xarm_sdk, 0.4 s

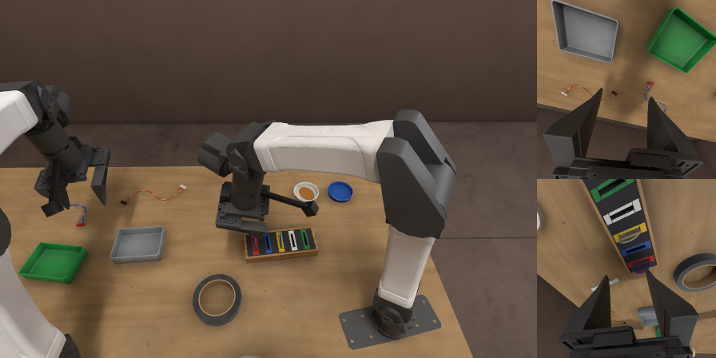R 295 -79 80, 12 12 -99, -96 27 -8, 60. L 398 296 127, 11 -1 -99, 7 100 0, 75. Camera -82 -16 645, 66 -14 -74, -21 -98 0
right.set_servo_cartesian([294.8, -79.2, 80.4, -175.3, 8.4, -105.1])
right.set_gripper_position(679)
left.set_servo_cartesian([397.8, 295.6, 126.6, -180.0, 6.2, 175.9])
left.set_gripper_position(850)

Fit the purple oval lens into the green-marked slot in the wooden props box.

right.set_servo_cartesian([269.7, -49.8, 73.0, -178.3, 1.1, -96.4])
